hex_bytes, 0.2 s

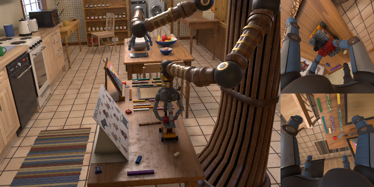R -18 523 2236, 0 100 0, -83 0 -56, 195, tips 0 -110 179, 109 0 179, 0 109 179, -109 0 179. L 126 718 1324, 1 99 -14, 100 0 5, 57, tips 0 38 178, 124 0 174, 0 -39 177, -116 0 177. Base. Camera 1598, -2 39 92, 100 4 0

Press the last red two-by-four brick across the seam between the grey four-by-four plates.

80080080080080080000080080080080080080080080080080080080080080782D800800800C86800800800800800800800800800800800800800800800
